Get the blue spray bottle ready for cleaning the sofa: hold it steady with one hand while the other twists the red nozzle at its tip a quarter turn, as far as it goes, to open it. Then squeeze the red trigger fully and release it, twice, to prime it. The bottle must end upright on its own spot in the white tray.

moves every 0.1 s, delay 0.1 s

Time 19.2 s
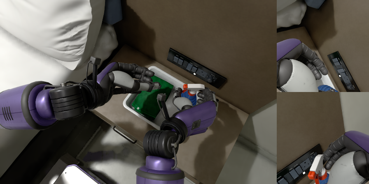C568 R554707334501564577600501498067t526535718i537628720m507628719r478629713l452633691e507680157 L510681335593536505527443422053t526458718i536379720m507379719r479377713l451375691e337670292

Re510496508
R499499500m500495500r500495500l500495500
Rt500504500m500495500r500495500l500495500
Rm500495500r500495500l500495500
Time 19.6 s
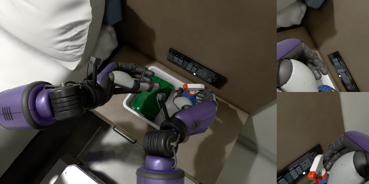C568 R554707334501564577600501498059t527540718i537628720m507622719r479623713l451627691e509679157 L510681335593536505527443422053t526458718i536379720m507379719r479377713l451375691e337670292

Rt500504500m500495500r500495500l500495500
Rt499500500i500499500m499500500
Rt500509498i500494499m500498499
Rt501518496i500489498m500496498
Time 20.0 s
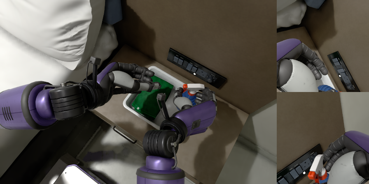C568 R554707334501564577600501498056t526541718i537627720m507620719r479619713l451622691e509679157 L510681335593536505527443422053t526458718i536379720m507379719r479377713l451375691e337670292

Rt502526494i500486497m501493498
Rt502524494
Rt503522495i500489498m500491498r500498500l501498500
Ri500491499m500490498r500497500l501497500
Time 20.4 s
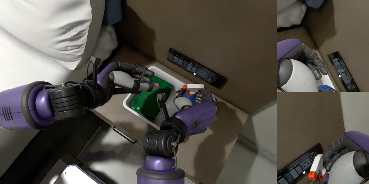C568 R554708334501564577600501498042t525550716i537619718m507618719r479618713l451622691e509679157 L510681335593536505527443422053t526458718i536379720m507379719r479377713l451375691e337670292

hold
Rt503519496i500492499m500491498r500498500l500497500
Rt503520495i500492499m500491498r500498500
Rt504520495i500491499r500498500l500498500
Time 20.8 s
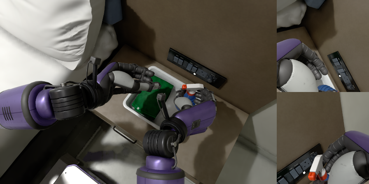C568 R554708334501564576600501498038t526552716i536617718m507615719r479615713l452618691e509679157 L510681335593536505527443422053t526458718i536379720m507379719r479377713l451375691e337670292

Rt504520495m500490498r500497500l500498500
hold
Rt504522494i500491498l500498500
hold
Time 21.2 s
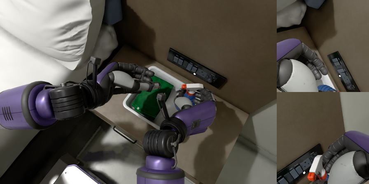C568 R554708334501564577600501498037t526551717i536615718m507614719r479612713l452616691e509679157 L510681335593536505527443422053t526458718i536379720m507379719r479377713l451375691e337670292

hold
hold
hold
hold
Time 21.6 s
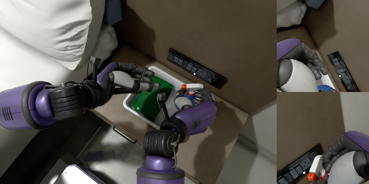C568 R554708334501564577600501498037t526551717i536615718m507614719r479612713l452615691e509679157 L510681335593536505527443422053t526458718i536379720m507379719r479377713l451375691e337670292

hold
R500497499
hold
hold
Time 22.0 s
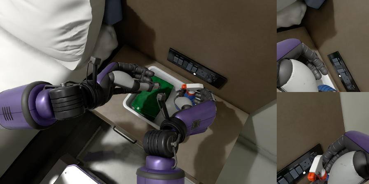C568 R554707334501564577600501498037t526551717i536615718m507614719r479612713l452615691e509679157 L510681335593536505527443422053t526458718i536379720m507379719r479377713l451375691e337670292

hold
R497498498t502511497i500496499m500495498e509497506
R495498498t499500500i500499500m500499500e514496505
R495498498t500499500i500502500m500502500r500502500l500502500e514495505
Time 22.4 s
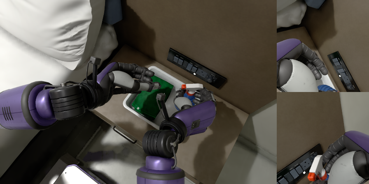C568 R553707333501564577600501498042t525548717i536616718m507615719r479612713l452615691e511679156 L510681335593536505527443422053t526458718i536379720m507379719r479377713l451375691e337670292

R496498498t501500500i500502500m500502500r500503500l500503500e513495505
Rt501503499i500503500m500502500r500505500l500505500e509496506
R499499499t501498499i500506500m500506499r500512500l500512500
Rt501488499i500517500m500510499r500519500l500520500
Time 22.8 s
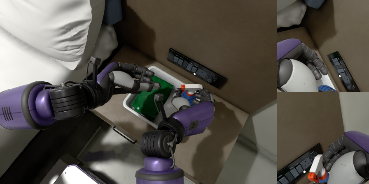C568 R552707333501564577600501498053t526542718i536622719m507621720r479618713l452621691e514678156 L510681335593536505527443422053t526458718i536379720m507379719r479377713l451375691e337670292

Rt501476499i500523500m501522498r500522500l500525500
Rt500476500i501529500m500522500r500522500l500522500
R499499498t500486500i501527498
R499499494i501507500e508497502
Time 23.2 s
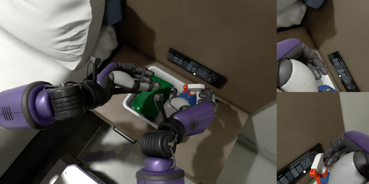C568 R552707333501564577600501498106t526517717i537654719m507645719r479645713l452650691e514678156 L510681335593536505527443422053t526458718i536379720m507379719r479377713l451375691e337670292

R499499488i500493500e513496496
R500497481i500488501e511498490
R499494476e507500485
R499489471i500497500e507501481
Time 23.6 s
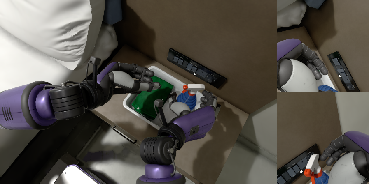C568 R552706325501564577600501498103t526517717i537647719m507646719r479647713l452651691e518678149 L510682335593536505527443422053t526458718i536379720m507379719r479377713l451375691e337670292

R499483469e507500479
R499477469e508499481
R499471472e510497486
R499466476e511496492
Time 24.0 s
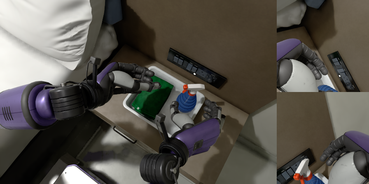C568 R552696312501564577600501498103t526517717i537646719m507646719r479647713l452651691e521678137 L510681335593536505527443422053t526458718i536379720m507379719r479377713l451375691e337670292

R500462481e511496498
R499468487e509496503
R499478492e507497506
R499488497
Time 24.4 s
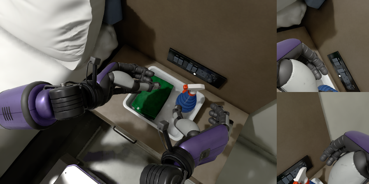C568 R552683306501564576600501498103t526517717i537646719m507646719r479647713l452651691e524677135 L510681335593536505527443422053t526458718i536379720m507379719r479377713l451375691e337670292

R500496499
hold
hold
hold
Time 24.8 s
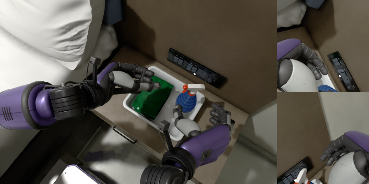C568 R552682306501564576600501498103t526517717i537646719m507646719r479647713l452651691e524677135 L510681335593536505527443422053t526458718i536379720m507379719r479377713l451375691e337670292

hold
hold
hold
hold
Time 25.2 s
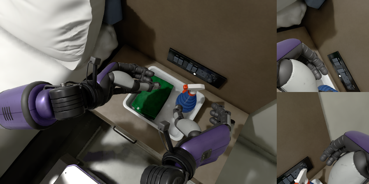C568 R552682306501564577600501498103t526517717i537646719m507646719r479647713l452651691e524677135 L510681335593536505527443422053t526458718i536379720m507379719r479377713l451375691e337670292

hold
hold
hold
hold
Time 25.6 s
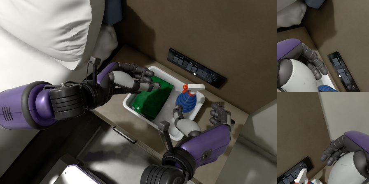C568 R552682306501564577600501498103t526517717i537646719m507646719r479647713l452651691e524677135 L510681335593536505527443422053t526458718i536379720m507379719r479377713l451375691e337670292

done
